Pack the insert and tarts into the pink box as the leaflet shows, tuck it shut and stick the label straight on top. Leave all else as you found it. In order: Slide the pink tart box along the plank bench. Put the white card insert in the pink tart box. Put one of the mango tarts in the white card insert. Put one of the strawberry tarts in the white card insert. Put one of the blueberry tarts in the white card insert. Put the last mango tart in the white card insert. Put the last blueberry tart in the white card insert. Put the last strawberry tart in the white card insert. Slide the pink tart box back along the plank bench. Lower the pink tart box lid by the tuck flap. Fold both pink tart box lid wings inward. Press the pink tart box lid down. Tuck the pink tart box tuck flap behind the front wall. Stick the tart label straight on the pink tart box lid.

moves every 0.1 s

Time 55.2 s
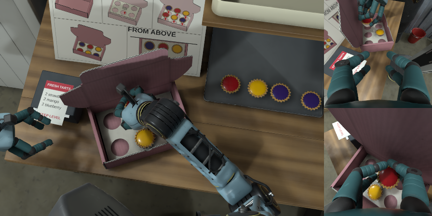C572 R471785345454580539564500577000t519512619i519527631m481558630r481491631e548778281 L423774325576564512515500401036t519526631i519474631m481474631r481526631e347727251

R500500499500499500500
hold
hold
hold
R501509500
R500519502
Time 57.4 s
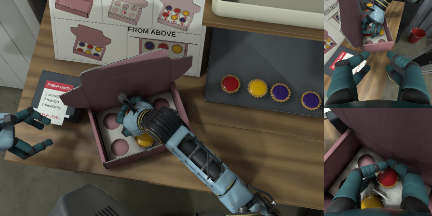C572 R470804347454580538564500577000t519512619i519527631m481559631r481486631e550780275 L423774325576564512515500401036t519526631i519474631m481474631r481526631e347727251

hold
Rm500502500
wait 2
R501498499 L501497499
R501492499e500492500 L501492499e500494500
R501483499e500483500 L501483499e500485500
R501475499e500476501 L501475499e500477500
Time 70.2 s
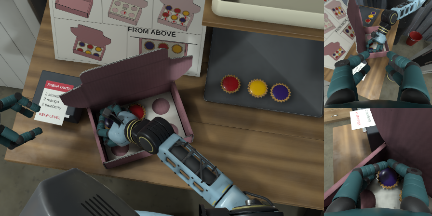C572 R455803340435568534546500589000t519512619i519527631m481561631r481485631e546758268 L423751325576564512515500401036t519526631i519474631m481474631r481526631e347703251

R501491499
R501480499
R504466497
R508456495e511497502
R520454494500500499500
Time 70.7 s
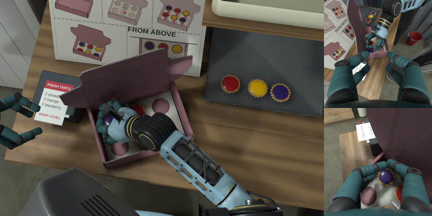C572 R457791339435568534546500589000t519512619i519527631m481561631r481485631e548758268 L423751325576564512515500401036t519526631i519474631m481474631r481526631e347703251

R533458496499501499500
R548472498499501498500
R558486500498502497500
R564495501498502497500
R565497501498502497500
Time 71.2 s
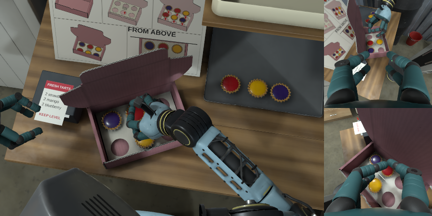C572 R480782338438571534549500587000t519512619i519527631m481561631r481485631e564752265 L423751325576564512515500401036t519526631i519474631m481474631r481526631e347703251

R565498501498502497500
R565498503498502496500
R565500506497503496500
R564503510497503495500
R563507515496504494500
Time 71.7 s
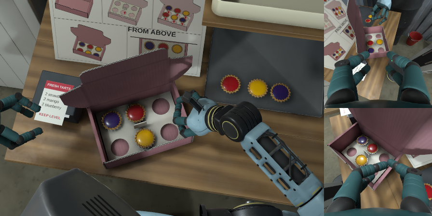C572 R509782340444576533552501585000t519512619i519527631m481562631r481485631e583739259 L423751325576564512515500401036t519526631i519474631m481474631r481526631e347703251

R561510520496505493500
R559512523495505493500
R558512525495505492500
R555513528495506492500
R553515532495507491500
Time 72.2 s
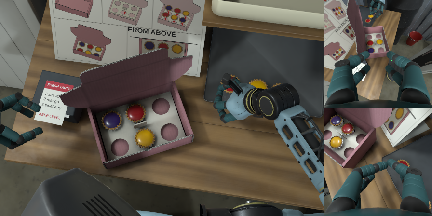C572 R535788351455584531559502581000t519512619i519527631m481562631r481485631e588732263 L423751325576564512515500401036t519526631i519474631m481474631r481526631e347703251

R549516535495507490500
R544516536494507490500
R535513531495506491500
R526510523497504493500
R515506513
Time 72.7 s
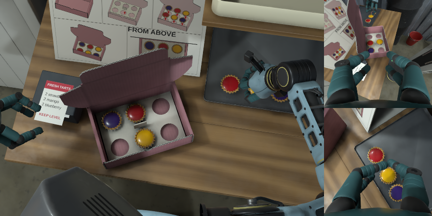C572 R552794365468591527565501576000t519512619i519527631m481562631r481485631e584734274 L423751326576564512515500401036t519526631i519474631m481474631r481526631e347703251

R507503506500501497500
R502500501500501499500
hold
hold
hold
R502506498
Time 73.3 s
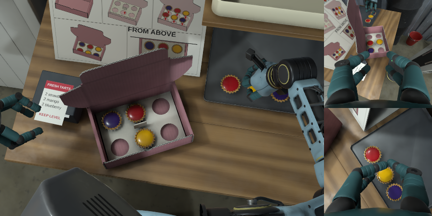C572 R553795366469591527566500575000t519512619i519527631m481562631r481485631e584734276 L423751325576564512515500401036t519526631i519474631m481474631r481526631e347703251

R503512496
R504518495
R503520496
R502519497
R500516498
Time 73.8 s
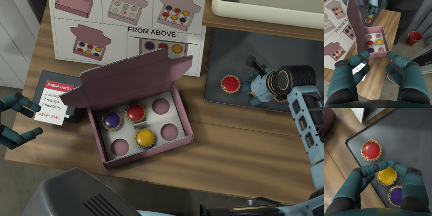C572 R554803364469591527566500575000t519512619i519527631m481562631r481485631e582736275 L423751325576564512515500401036t519526631i519474631m481474631r481526631e347703251

R500510499
R500505499
hold
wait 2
Rm500496500r500505500
hold
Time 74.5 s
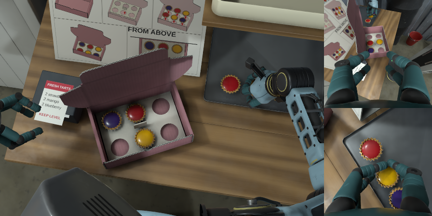C572 R554805364469591527566500575000t519512619i519527631m481561631r481486631e581737275 L423751325576564512515500401036t519526631i519474631m481474631r481526631e347703251

Rr500505500
Rm500496501r500504500
Rm500495501r500505499
Rm500493501r500506499
Rm500494501r500507498
Rr500508497
Rr500509496
hold
